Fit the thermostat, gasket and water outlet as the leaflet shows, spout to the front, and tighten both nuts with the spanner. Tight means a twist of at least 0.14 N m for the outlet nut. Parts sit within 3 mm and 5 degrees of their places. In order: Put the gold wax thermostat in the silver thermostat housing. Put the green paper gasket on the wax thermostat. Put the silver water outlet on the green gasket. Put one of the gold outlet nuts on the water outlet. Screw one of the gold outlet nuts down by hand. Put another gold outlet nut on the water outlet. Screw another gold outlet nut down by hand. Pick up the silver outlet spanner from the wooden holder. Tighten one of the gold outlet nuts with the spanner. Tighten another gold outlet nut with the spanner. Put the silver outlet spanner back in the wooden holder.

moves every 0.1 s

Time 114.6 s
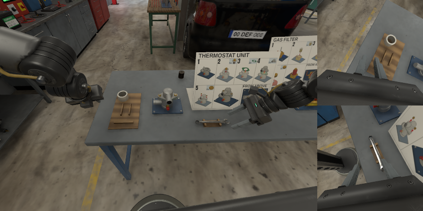C548 R578618328443582509516500599064e652553266 L428602344485584552596500528023e393507299 E493548

B500500556
R501500499 B500500545
B500500533
R502500499 B500500517
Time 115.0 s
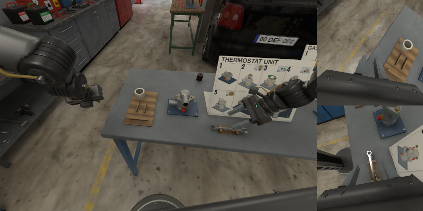C548 R578618328444582509516500599064e651553270 L428602344485584552596500527023e392507297 E493548

L502500500
R502500499
hold
hold
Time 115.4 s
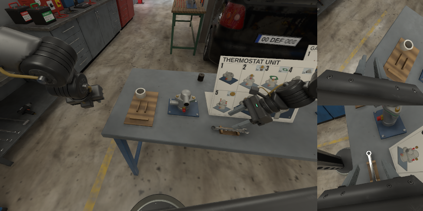C548 R578618328443582509516500599064e651553269 L429602344485584552596500528023e391507297 E493548

hold
R498509501500500500481
R498519501
R499522502
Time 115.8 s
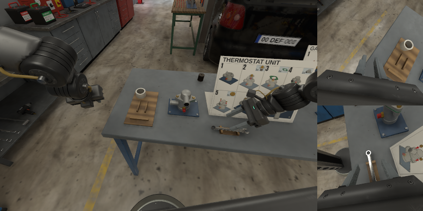C548 R578623328443582509516500599056e651554270 L429602344485584552596500528023e392507297 E493548

R499518502
R499510501
R499503500500499500500
hold
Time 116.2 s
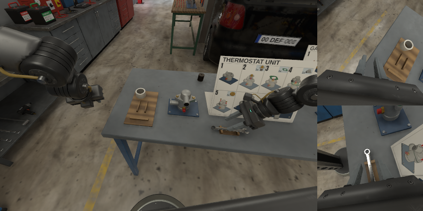C548 R577626329443582508515500599045e650555271 L429602344485584552596500528023e392507297 E493548

hold
hold
R504505497500500500489
R507511494
R506515495
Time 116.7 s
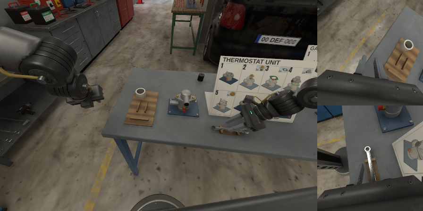C548 R579629327443582508515500599034e651555270 L429602344485584552596500528023e392507297 E493548

R503515498
R500515500
R500513500
R500508500
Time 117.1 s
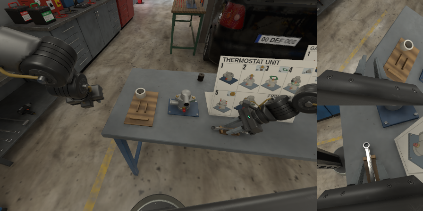C548 R580635327443582508515500599034e650557271 L429602344485584552596500528023e392507297 E493548

hold
hold
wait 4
R499499500
hold
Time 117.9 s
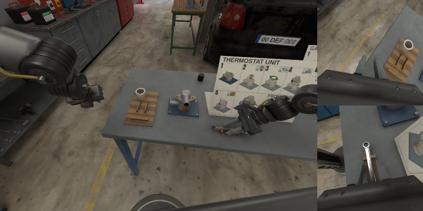C548 R579635327443582508515500599034e650557271 L429602344485584552596500528023e392507297 E493548

hold
hold
R500500500500499500466
hold
hold
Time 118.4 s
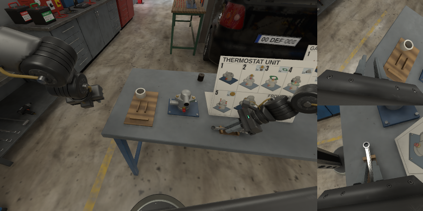C548 R579635327443582508514500599013e650557271 L429602344485584552596500528023e392507297 E493548

hold
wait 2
R500493500500501500500
R500482500500502500500
R497471502500505500500
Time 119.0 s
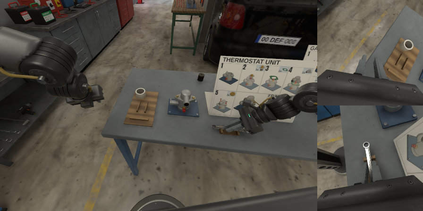C548 R579632327443582509515500599012e651556270 L429602344485584552596500528023e392507297 E493548

R493464503500509500500
R487466507500515500500
R481477512500520500500
R476488515500523500500
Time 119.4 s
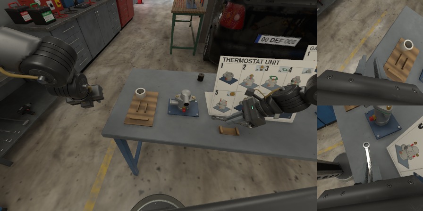C548 R575620330446582520535500594012e651554269 L429602344485584552596500528023e392507297 E493548

R474493516500524500500
R474494515500524500500e489495526 Le500500500
R474494515500524500500e485493533
R475494515500524500500e480492540
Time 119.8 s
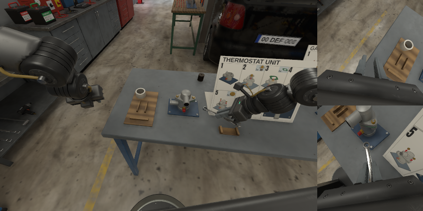C548 R564617337456582537564500577012e647552280 L429602344485584552596500528023e392507297 E493548

R475496514500525500500e474491544
R477495514500524500500
R478495513500522500500
R481495511500519500500
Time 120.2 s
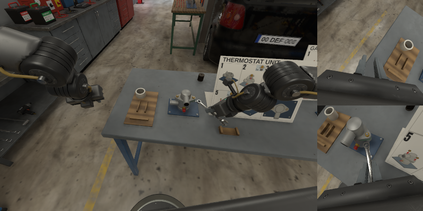C548 R555615342470582549586500552012e635548299 L429602344485584552596500528023e392507297 E493548

R486497507500515499500
R491498504500509499500
R496499501500504500500
R500499500
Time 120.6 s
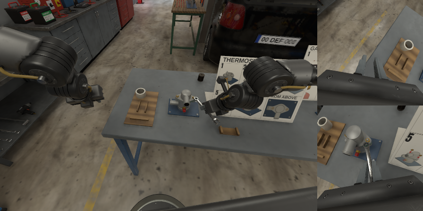C548 R551614345478582553592500538012e625544309 L429602344485584552596500528023e392507297 E493548

hold
hold
hold
hold
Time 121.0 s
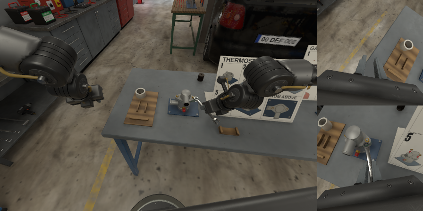C548 R550614345478582553592500538012e625544309 L429602344485584552596500528023e392507297 E493548

R500500500
hold
hold
hold
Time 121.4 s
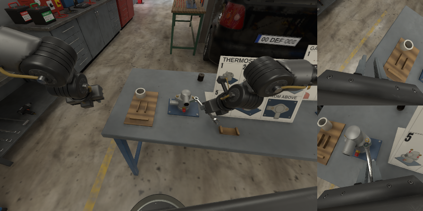C548 R551614345478582553592500538012e625544309 L429602344485584552596500528023e392507297 E493548

R498501504503500501500
R497503509506500502500
R497504512508499503500
R498504512508500504500
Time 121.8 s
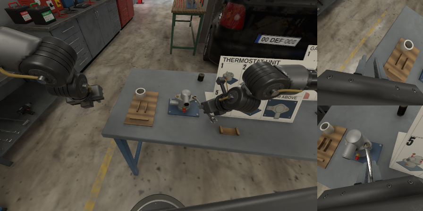C548 R549616348475577559592500539012e626548308 L429602344485584552596500528023e392507297 E493548

R499505510506500503500
R499506506504500502500
R499505502
R500503500
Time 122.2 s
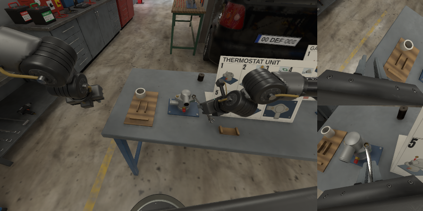C548 R549618351474573563592500539012e629553306 L429602344485584552596500528023e392507297 E493548

R500502500
R500502501
R499501502
R499500502499500500500
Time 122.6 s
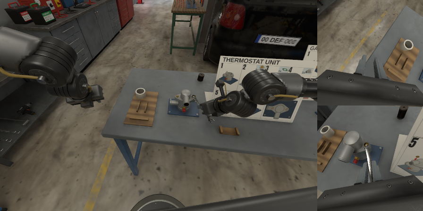C548 R549618351474573563592500539012e629554306 L429602344485584552596500528023e392507297 E493548

R499498501496500498500
R499497500492500496500
R499496500491500496500
R499497499493500497500
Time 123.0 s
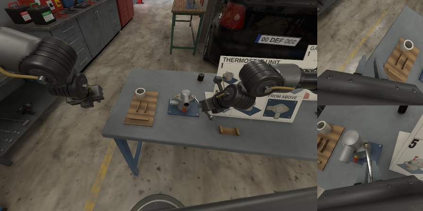C548 R549618351477580556592500538012e625549309 L429602344485584552596500528023e392507297 E493548

R500498499496500498500
hold
hold
hold
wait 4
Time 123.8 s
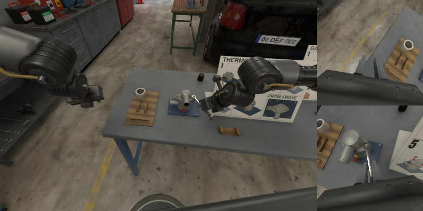C548 R549617351478582553592500538012e624548310 L429602344485584552596500528023e392507297 E493548

R497500498500505500500
R494500497500511500500e476487518
R492500496500514500500e466478523
R492499497499514500500e464473521
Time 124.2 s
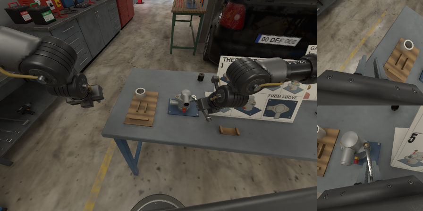C548 R547617350487582556597499523012e616543316 L429602344485584552596500528023e392507297 E493548

R492499497499513501500e462472518
R492499498500513501500e457472517
R492499498500513501500e455472514
R492499498500514500500e453471512
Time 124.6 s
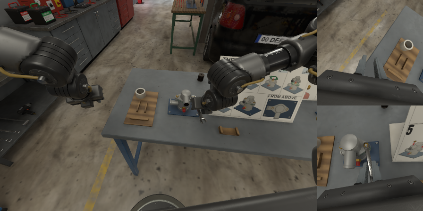C548 R544617350498582557600500504012e598531324 L429602344485584552596500528023e392507297 E493548

R492499499500514500500e452473509
R492499499500514500500e452475506
R492499499500514501500e455478503
R492499500500513501500e458480500
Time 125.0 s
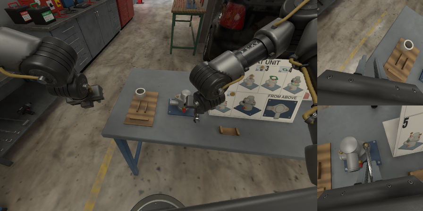C548 R542617350509582556599499485012e579521327 L429602344485584552596500528023e392507297 E493548

R494499499500509501500e472487499
R497499499e488495499
Re497498499
R498499499 L500499499
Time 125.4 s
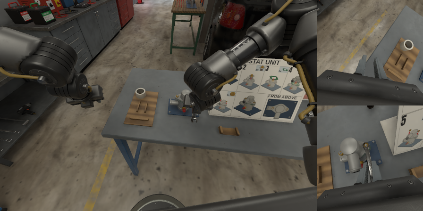C548 R541617350512582556598499480012e572518326 L429602344485584552596500528023e392507297 E493548

hold
hold
R501499499500496501500 L500500500
R503498498500493501500
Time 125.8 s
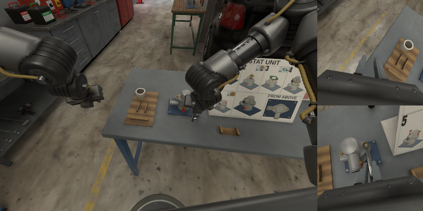C548 R542617350510582556599500483012e574518326 L429602344485584552596500528023e392507297 E493548

R503494498500494500500
R501490499
R499485499
R497481499500500500500
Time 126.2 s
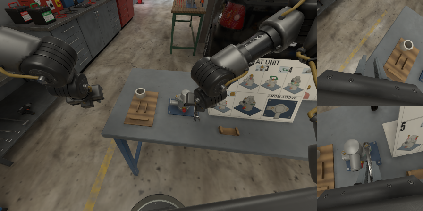C548 R542613350508582557599500486012e578516325 L429602344485584552596500528023e392507297 E493548

R491478497500499500500
R483478495500498500500
R470486492500497500500
R459496489500496500500
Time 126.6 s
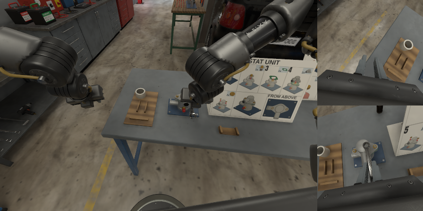C548 R532606347506582557599500490012e572509322 L429602344485584552596500528023e391507297 E493548

R460509490500496500500e455503504
R470518492500496500500e462511506
R483521495
R493518497
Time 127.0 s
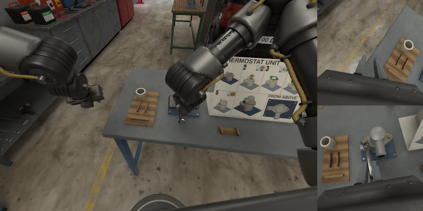C548 R522613344504582557600500494012e558512325 L429602344485584552596500528023e392507297 E493548

R499511499
hold
hold
hold
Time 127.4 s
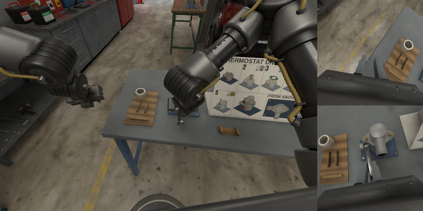C548 R522614344504582557600500494012e556515326 L429602344485584552596500528023e392507297 E493548

hold
hold
hold
R500501506503500500500
R500503512507500500500e488501500
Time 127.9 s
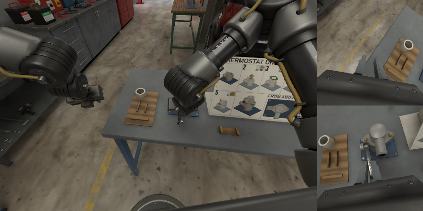C548 R522615345504581558600500494012e555515326 L429602344485584552596500528023e392507297 E493548

R501504516508499500500e483499497
R501503516508499499500e484501498
R501505512506500499500e488506501
R501506507504500500500
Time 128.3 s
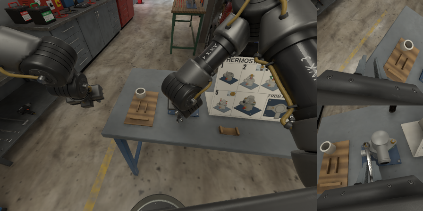C548 R522616351504575566600499495012e550516326 L429602344485584552596500528023e392507297 E493548

R501505503
R501504501
R500502501
R500501501
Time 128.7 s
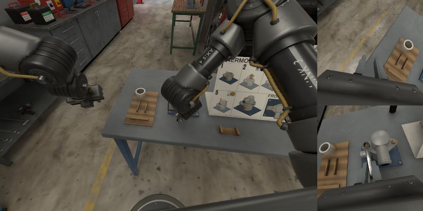C548 R522618352504573568600500495012e549518327 L429601344485584552596500528023e392507297 E493548

R500501502
R500501502499500500500
R500499500495500500500
R500497500491500500500e528498502
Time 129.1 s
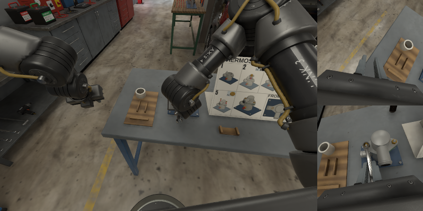C548 R522618353504575566600500495012e551518327 L429601344485584552596500528023e392507297 E493548

R500496499490500501500
R500497499492500501500
R500498499
hold
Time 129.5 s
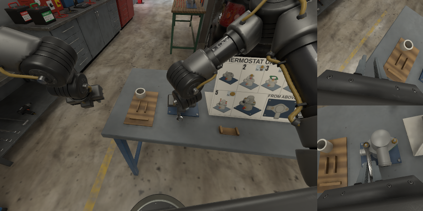C548 R522617352503582557600500495012e560517327 L429602344485584552596500528023e391507297 E493548

hold
hold
hold
R497499499500505500500
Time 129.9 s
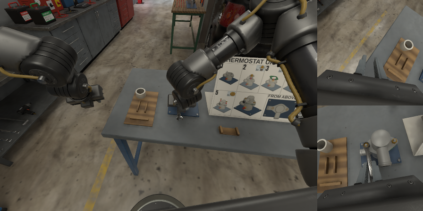C548 R522617352503582557600500494012e560517327 L429602344485584552596500528023e392507297 E493548

R494499500500511500500
R493499500500514500500
R493500500500514500500
R493500500500514501500
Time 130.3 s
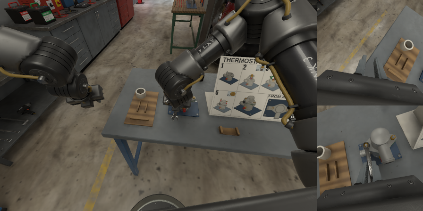C548 R520617353514582555597499477012e551517326 L429602344485584552596500528023e392507297 E493548

R493500501500514501500e474497494
R493500501500514501500e472493491
R493499501500514500500e475496492
R493499502500514500500e480502496
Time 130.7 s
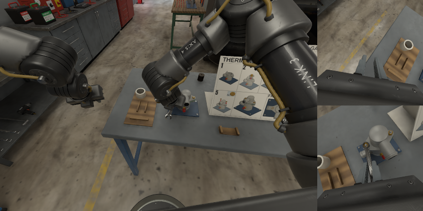C548 R517617354524582551591500458012e540515324 L429602344485584552596500528023e392507297 E493548

R493499502500515500500e482505497
R494499503500515500500e483506498
R494499503501513500500e486506498
R496499501501509501500e491504499
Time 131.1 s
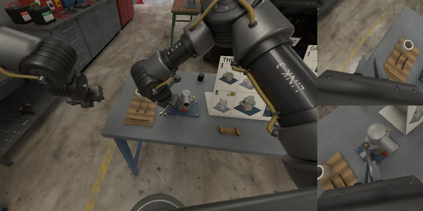C548 R515617355533582546582499443012e534518323 L429602344485584552596500528023e392507297 E493548

hold
hold
hold
hold
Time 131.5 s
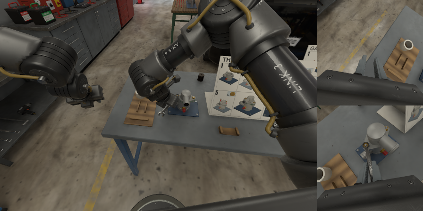C548 R514617355535582545579500439012e533518323 L429602344485584552596500528023e392507297 E493548

R501499498500497500500
R503498497500493500500
R503494497500494500500
R502487498
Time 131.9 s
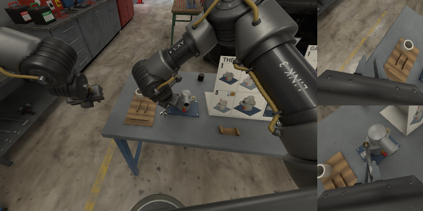C548 R515616355531582548583500445012e535517323 L429602344485584552596500528023e392507297 E493548

R501480499
R501475499500499500500e504476489
R507477498500493500500e512474489
R515482496500487500500
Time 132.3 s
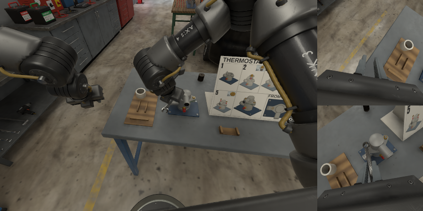C548 R517607354529582549587500450012e539508320 L429602344485584552596500528023e392507297 E493548

R521490495500483500500
R523496494500482500500
R523499494500481500500
R523500494500481500500
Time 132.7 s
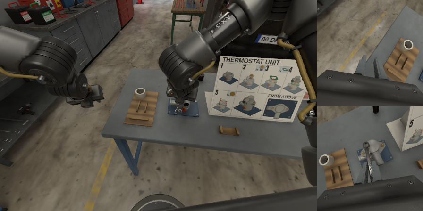C548 R526605352515582555597500474012e553503319 L429602344485584552596500528023e392507297 E493548

R523500493500480500500
R523500493500481500500
R523500493500481500500
R524500493500481500500
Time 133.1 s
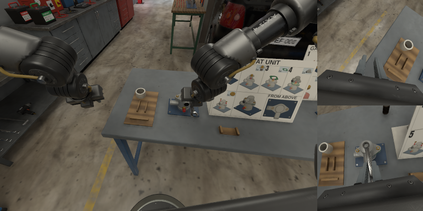C548 R535605349499582557600500502012e575504319 L429602344485584552596500528023e392507297 E493548

R523500492499480500500
R523499492499480500500
R523500492500480500500
R524501491500480500500
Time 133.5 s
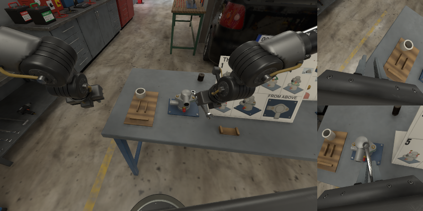C548 R545605345484582554596500529012e604512313 L429602344485584552596500528023e392507297 E493548

R523502491500480500500
R522503491500480500500
R521506491500480500500
R521508490500480500500
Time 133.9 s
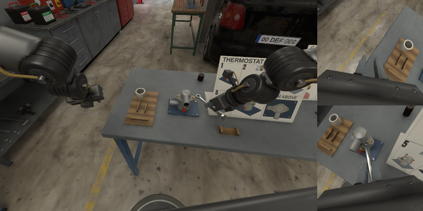C548 R554607342469582547584500555012e630526299 L429602344485584552596500528023e392507297 E493548

R520511489500480501500
R520512488500480501500e534535462
R520513488500481500500e527532466
R521514488500481499500e520524470
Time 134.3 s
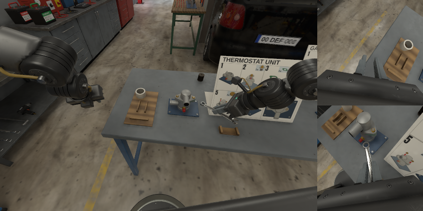C548 R561612337458582538568501573012e644540284 L429601344485584552596500528023e391507297 E493548

R520514489500480500500
R520514489500480500500
R520513488500480500500
R521514488500480500500
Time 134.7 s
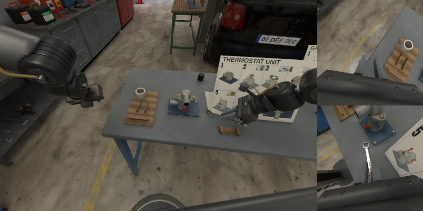C548 R571618332448582523541500591012e649547273 L429601344485584552596500528023e392507297 E493548

R521514488500481500500
R521515488500482500500
R517520490500485499500
R512525493500489499500
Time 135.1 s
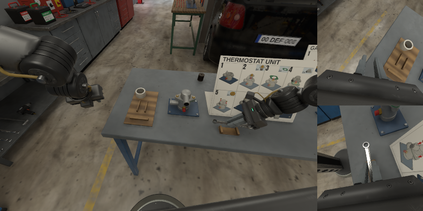C548 R578625328444582510519500598012e651550270 L429601344485584552596500528023e392507297 E493548

R506526496500494500500
R502523499
R500517500
R500511500
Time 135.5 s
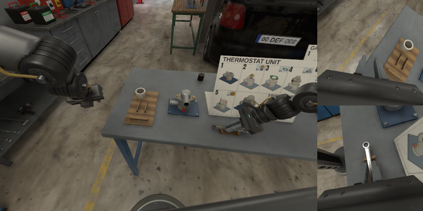C548 R579634327443582508515500599012e650552272 L429601344485584552596500528023e392507297 E493548

R500505499
hold
hold
hold
R500501500500499500528
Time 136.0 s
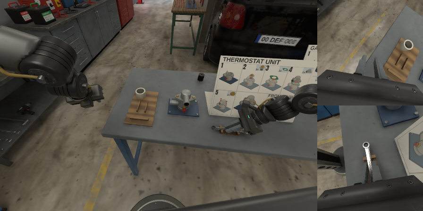C548 R579635327443582509515500599012e650552272 L429601344485584552596500528023e392507297 E493548

hold
hold
hold
hold
hold
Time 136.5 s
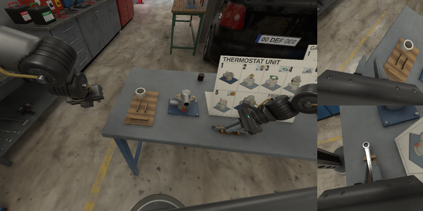C548 R579635327443582508514500599016e650552273 L429601344485584552596500528023e392507297 E493548

R499500500
hold
hold
hold
